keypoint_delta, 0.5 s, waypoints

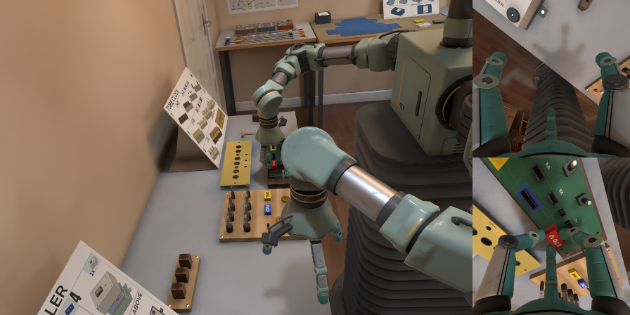R 45 682 1006, 1 100 0, 39 0 -92, 24, tips 0 -19 146, 20 11 146, -15 9 145. L 76 530 449, 0 100 0, -92 0 39, 142, tips 0 82 147, 71 -41 147, -71 -41 147. Base. Camera 732, -6 54 84, 99 11 0

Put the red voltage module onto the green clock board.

R500501500497501507503501493t500496500i504502500m496503500 L500500500 B500500500
